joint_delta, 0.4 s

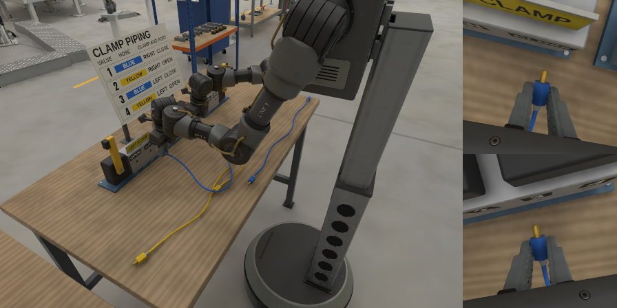R joints 33 -9 -34 62 -36 -81 72, 568 12 906, 22 1 -97, -2 -100 -2, 18. L joints 20 0 1 82 -30 -89 27, 573 226 906, 21 -1 -98, -2 -100 1, 18. Torso joints 939. Base. Camera -56 881 1572, 36 -70 -61, -89 -45 0

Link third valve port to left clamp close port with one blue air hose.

R516507510474501519486482 L526510500461502513491482 B500500500
